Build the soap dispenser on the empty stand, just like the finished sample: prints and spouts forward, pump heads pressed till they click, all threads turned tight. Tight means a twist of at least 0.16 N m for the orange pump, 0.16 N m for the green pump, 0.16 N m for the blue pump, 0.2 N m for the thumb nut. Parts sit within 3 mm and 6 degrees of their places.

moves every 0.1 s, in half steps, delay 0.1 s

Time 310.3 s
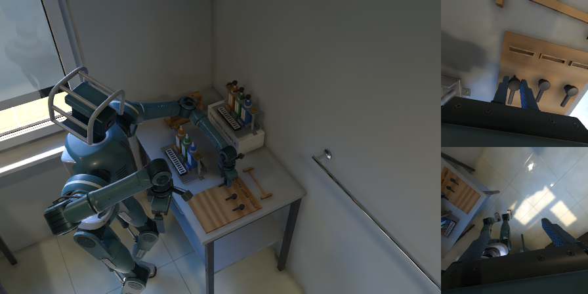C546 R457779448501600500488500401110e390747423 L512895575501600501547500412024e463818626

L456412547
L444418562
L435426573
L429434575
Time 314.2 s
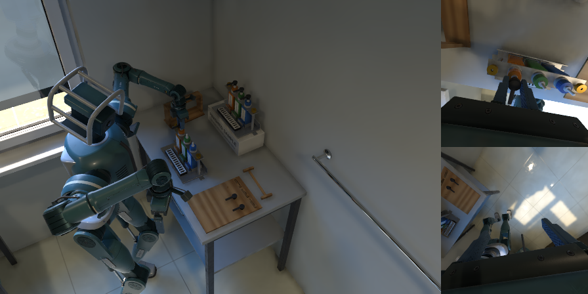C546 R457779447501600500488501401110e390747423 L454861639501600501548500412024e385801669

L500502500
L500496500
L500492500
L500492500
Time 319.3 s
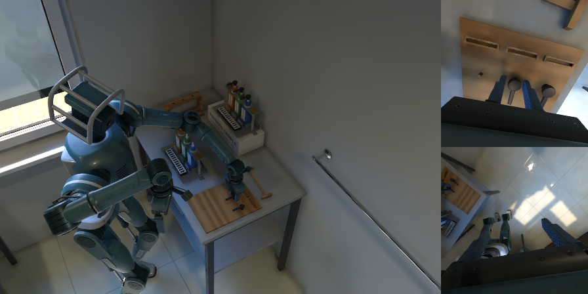C546 R457779448501600500488500401110e390747423 L521903560500600501547501412031e468823607

L500500500
hold
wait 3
L500474500
L498446502
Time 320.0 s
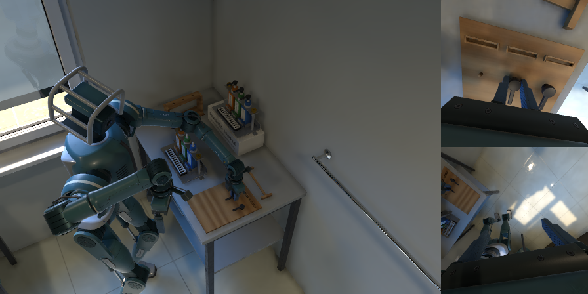C546 R457779448501600500488500401110e390747423 L521903560500600501547501412024e468823607

L485434516
L469436533
L453434553
L438432568
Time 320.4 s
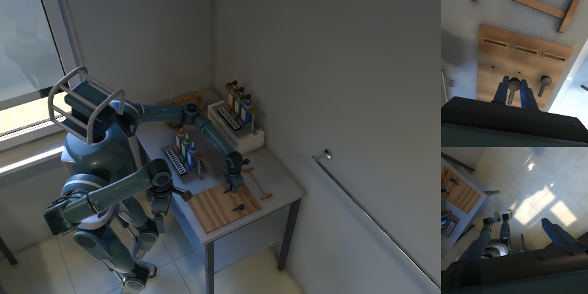C546 R457779448500600500488500401110e390747423 L516888565501600501547500412024e466815621

L431434575
L427436578e447460594
L425438580500498502500e438462588
L425440580e428470585
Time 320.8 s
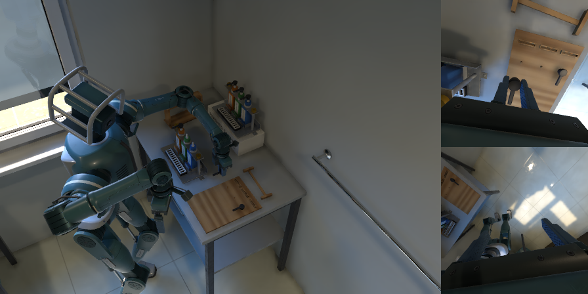C546 R457779448500600500488500401110e390747423 L504876579502600501547500412024e458808637

L426442582e421472580
L426446582
L426450582
L424450584
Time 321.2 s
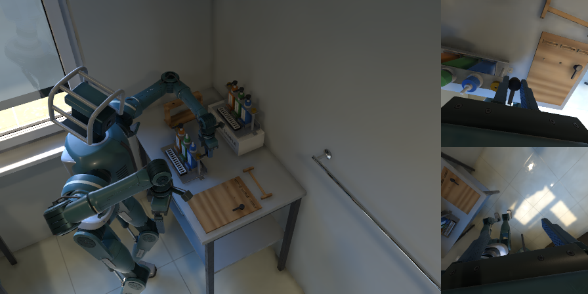C546 R457780448500600500488500401110e390747423 L488863596502600501548500412024e441802655

L422456586
L422462586500498502500
L427478580
L438494566
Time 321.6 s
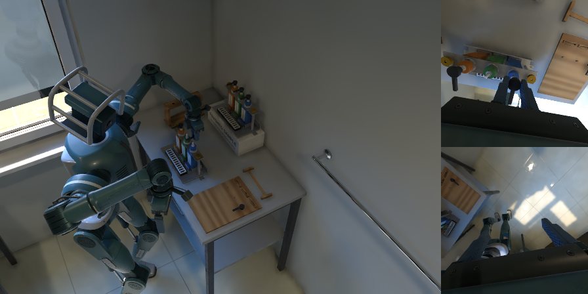C546 R457779448501600500488500401110e390747423 L469853616501600501549500413024e410801668

L462510544
L482518520
L495518507
L498512502
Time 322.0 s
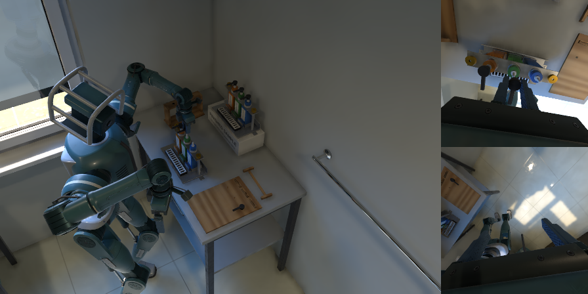C546 R457779448501600500488500401110e390747423 L462855624501600501549500413024e401802669

hold
hold
L502500500
hold
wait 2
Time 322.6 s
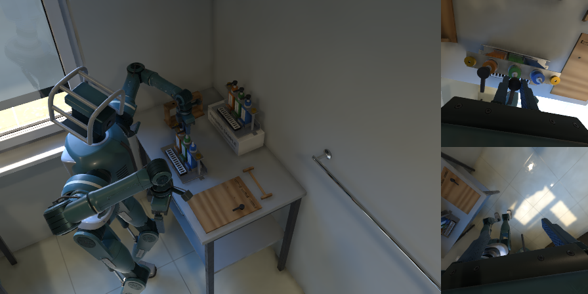C546 R457779448501600500488500401110e390747423 L462856624501600501549500413024e401802669

L500502500
L502508500
L502510500498502500500
L500510500
L500510500
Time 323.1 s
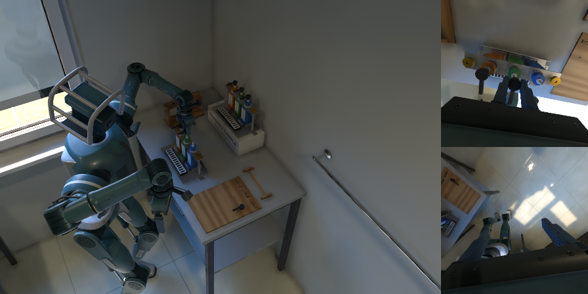C546 R457779448501600500488500401110e390747423 L462858624501600500548500412024e401802669

L500510500
L500512500
L500512500
L500514500
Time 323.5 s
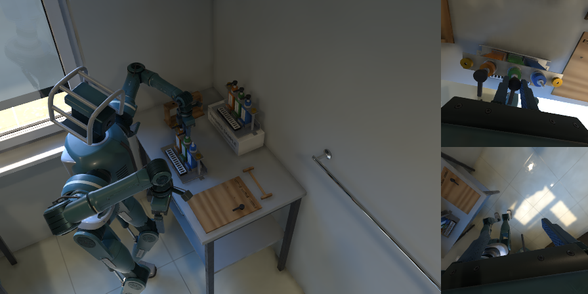C546 R457779448501600500488500401110e390747423 L462860624501600500548500412024e401802669

L500516500
L500516500
L500518500
L500516500
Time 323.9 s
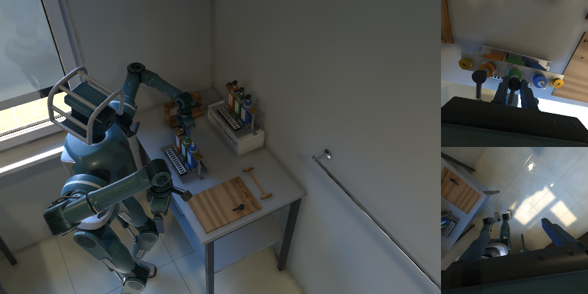C546 R457779447501600500488500401110e390747423 L462861624501600500548500412024e401802669

hold
hold
L500506500
L500502500
L500496500
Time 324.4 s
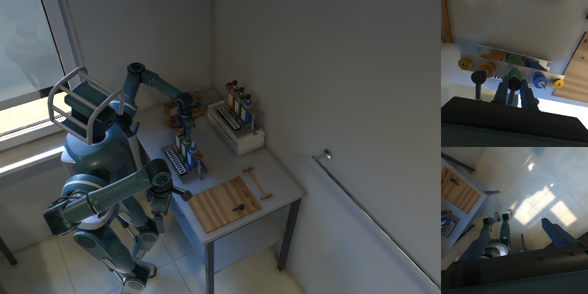C546 R457779448501600500488500401110e390747423 L462861624501600500548500412024e401802669

L500494500
L500492500
hold
hold
L500496498
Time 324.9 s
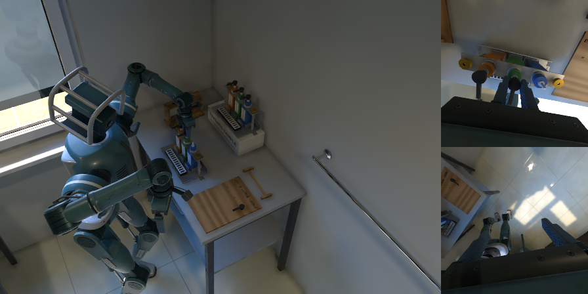C546 R457779448501600500488500401110e390747423 L462861624500600500548500412024e401802669

L500500498500500500510
L500500500500500500507
L500500500
hold
L500498500
L500478500
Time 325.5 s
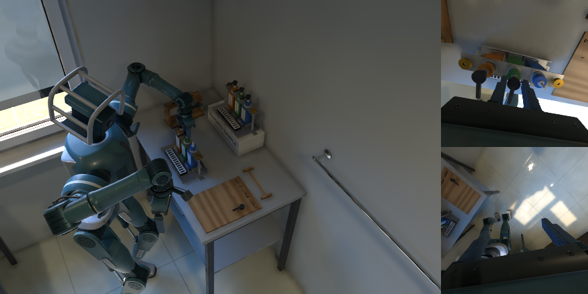C546 R457779448501600500488500401110e390747423 L462861624501600500548500412031e402802669

L505460493500494500500
L523468470498470502500
L545486443498446504500
L561508424498426504500e606496475
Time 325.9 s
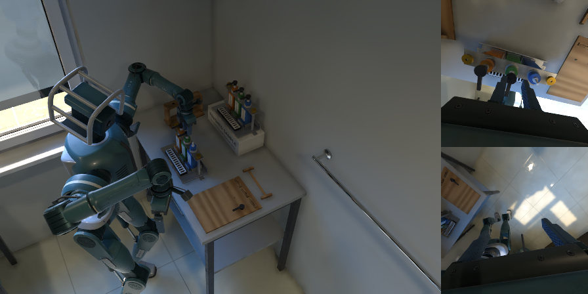C546 R457779448501600500488500401110e390747423 L465854620500600499561500421031e411801668

L570522413496414504506e613496467
L571530409494410503500e608500457
L573536408494410501500e602506450
L574538410494412499500e591510445
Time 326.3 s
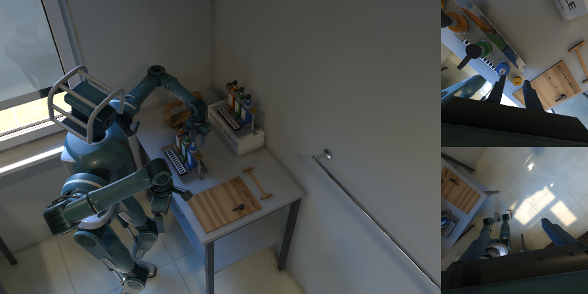C546 R457779448501600500488500401110e390746423 L478858604498600496593501464037e429801661

L574540410494412499500
L572542413496412498500
L574544412496414496500
L574546412495414494500
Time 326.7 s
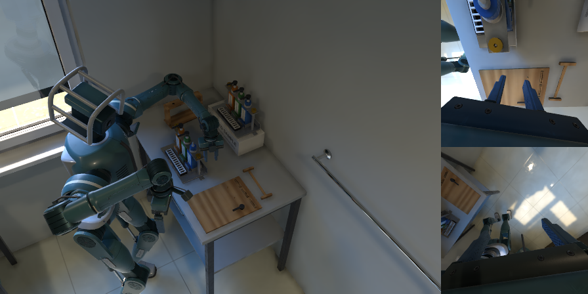C546 R457779448501600500488500401110e390747423 L494867584502600493596501529037e449804648

L574548414495414494500
L572550417495414494500
L572550419497416492500e549526405
L571552421497416492500e542526397
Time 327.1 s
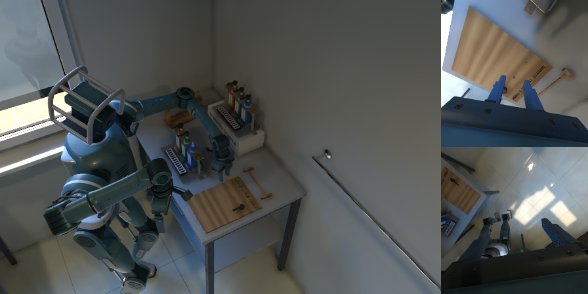C546 R457779448501600500488500401110e390747423 L512878563510599493552500585037e465812624

L569556423499418492500
L560554434499430494500
L549548447499444494500
L533538467500462496500
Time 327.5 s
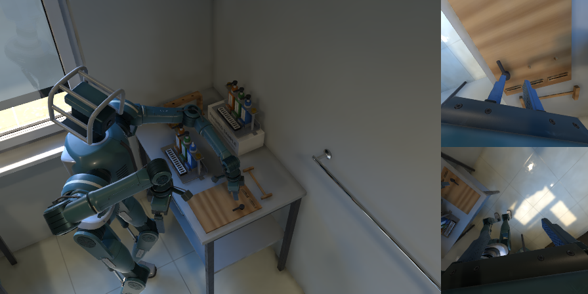C546 R457779448501600500488500401110e390747423 L524888548515599499504500600037e470817606

L517528484502480496500
L508518497
L502512502
hold
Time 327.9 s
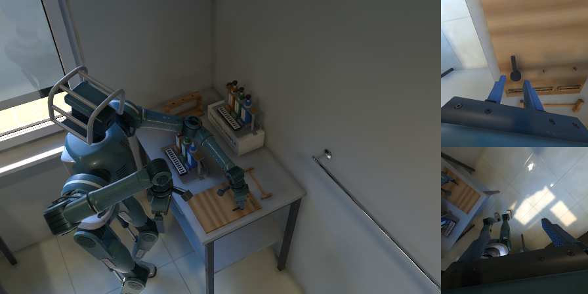C546 R457779448501600500488500401110e390747423 L529894544517598503485500599037e470821595

hold
L502500500
hold
L500500500
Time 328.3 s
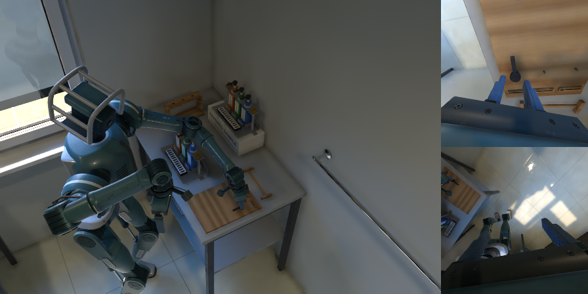C546 R457779448501600500488500401110e390747423 L529895544518598503486500599037e470821595

hold
hold
hold
L500518502
L500536504500498500500
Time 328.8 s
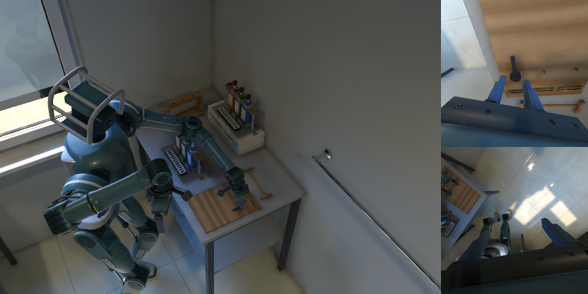C546 R457779448501600500488500401110e390747423 L529895544518598503486500599037e470821595

L500538502
L500526500
L500512500
hold
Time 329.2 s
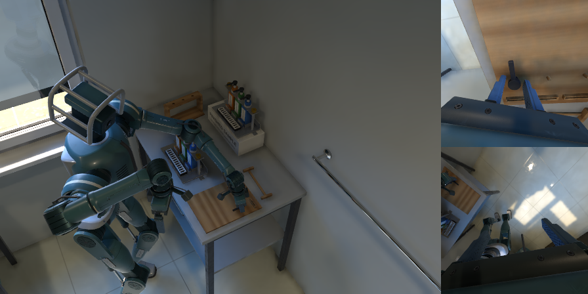C546 R457779448501600500488500401110e390747423 L529902544517598503485500599037e469825593

L500502500
L500502500500500500477
L500500500
hold
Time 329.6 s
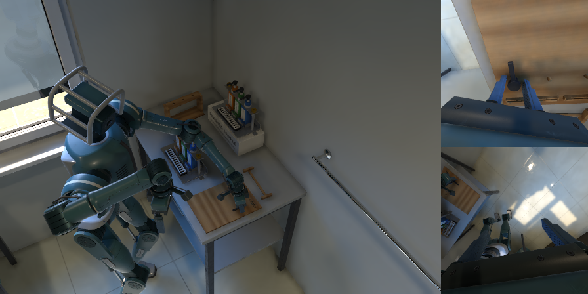C546 R457779448501600500488500401110e390747423 L529903544518598503485500599030e469825593

hold
hold
hold
L500472500
L498446502
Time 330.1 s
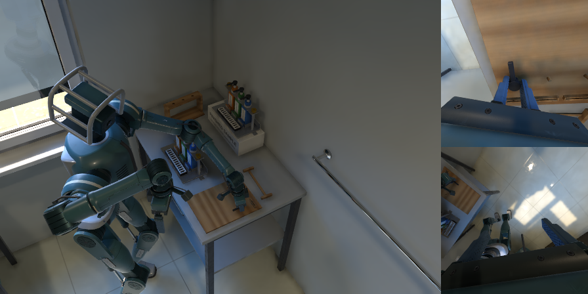C546 R457779448501600500488500401110e390747423 L529902544517598503485500599024e469824594

L485436516
L469440533
L453438555
L439438570
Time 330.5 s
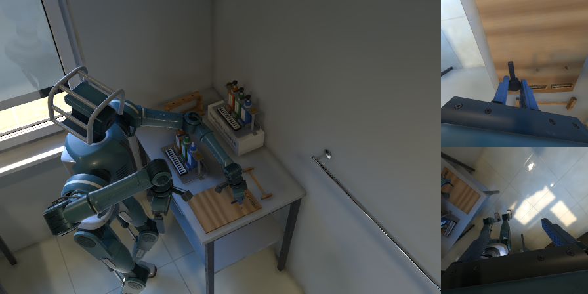C546 R457779448501600500488500401110e390747423 L526890548518598503485500599024e470818603

L431440579
L428444581
L426446582
L426448582500498504500
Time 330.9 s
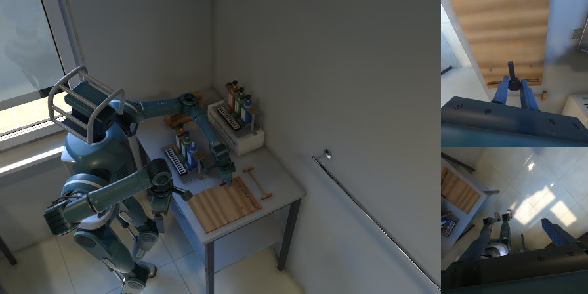C546 R457779448500600500488500401110e390747423 L512877564519598503485500599024e464811626

L428448581
L426450582500500502500
L426452584e421472580
L426456584e413474575
